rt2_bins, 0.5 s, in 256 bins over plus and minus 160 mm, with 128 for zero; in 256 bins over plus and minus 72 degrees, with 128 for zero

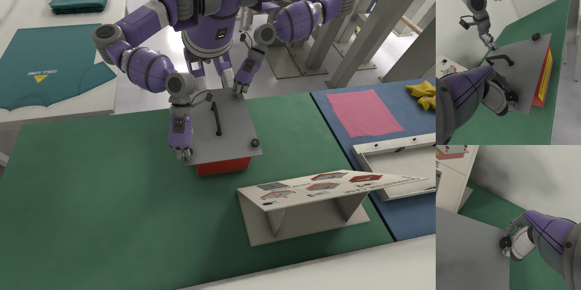R 559 -370 122, 1 1 -100, 85 -52 1, 15, tips 12 30 123, 27 62 125, 4 57 123, -10 43 56. L 381 -76 123, 1 0 -100, -53 85 -1, 17, tips 20 -28 124, 23 -64 126, 6 -56 124, -11 -43 55. Base. Camera 921 -440 731, -48 24 -84, 42 91 2

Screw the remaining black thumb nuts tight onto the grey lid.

0 129 129 128 128 129 126 206 112 95 145 134 150 138 126 141 134 128 128 128 128 128 128 128 128 128 248 128 128 128 128 128 128 128 128 128 128 128 128 128 128 128
